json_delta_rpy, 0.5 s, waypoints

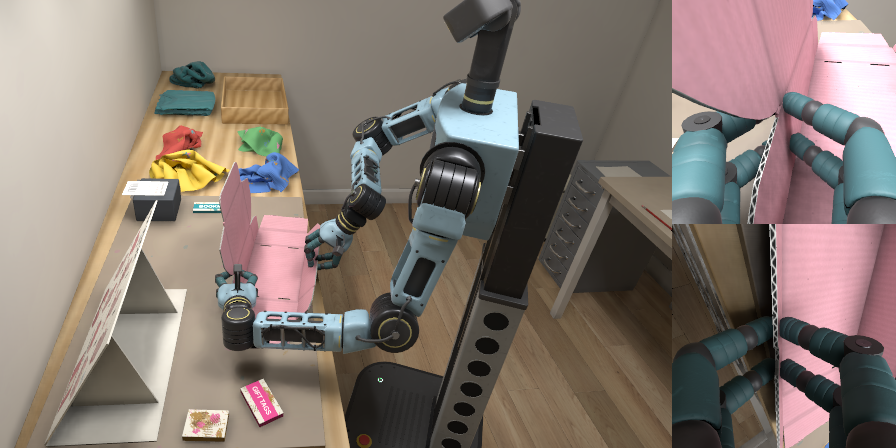R 355 75 859, 52 14 -84, 82 21 54, 0, tips 18 -12 127, 19 3 125, -19 2 125, -19 -12 127. L 502 212 861, 44 -86 -25, -89 -45 -5, 0, tips 19 5 126, 19 -7 128, -19 -3 127, -19 10 128. Base. Camera 81 1046 1669, 18 -80 -57, -96 -28 8

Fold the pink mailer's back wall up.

{"right": {"position": {"x": 25.9, "y": 8.2, "z": 14.3}, "rotation": {"roll": -2.4, "pitch": 6.5, "yaw": -1.3}, "grip": 0.28, "thumb": {"thumb_x": 0.0, "thumb_y": -16.5, "thumb_z": 3.4}, "index": {"index_x": 0.0, "index_y": 19.3, "index_z": 5.1}, "middle": {"middle_x": 0.0, "middle_y": 20.4, "middle_z": 5.1}, "ring": {"ring_x": 0.0, "ring_y": -16.5, "ring_z": 3.5}}, "left": {"position": {"x": -3.5, "y": -0.5, "z": -5.9}, "rotation": {"roll": 0.9, "pitch": -5.4, "yaw": 0.3}, "thumb": {"thumb_x": -0.2, "thumb_y": -15.3, "thumb_z": -9.5}, "index": {"index_x": 0.0, "index_y": 30.8, "index_z": -23.9}, "middle": {"middle_x": 0.0, "middle_y": 25.5, "middle_z": -21.2}, "ring": {"ring_x": 0.0, "ring_y": -34.0, "ring_z": -23.8}}, "base": {"forward": 0.0, "left": -0.4, "turn_left": 0.0}}
